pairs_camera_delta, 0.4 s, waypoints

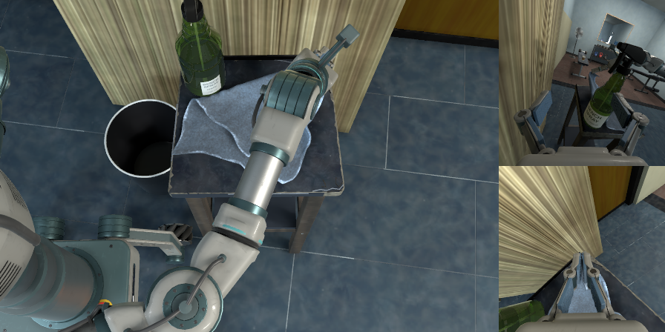R 133 -192 940, 33 -44 83, 76 65 4, 2. L -182 -353 927, 98 19 0, -16 81 -56, 96. Camera 1717, -1 -33 -95

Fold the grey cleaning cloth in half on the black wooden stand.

R: position x=+10 y=-17 z=+20 rotation rx=+4.6 ry=+11.6 rz=+3.0 grip=-2 | L: rotation rx=+0.0 ry=+0.1 rz=+0.0
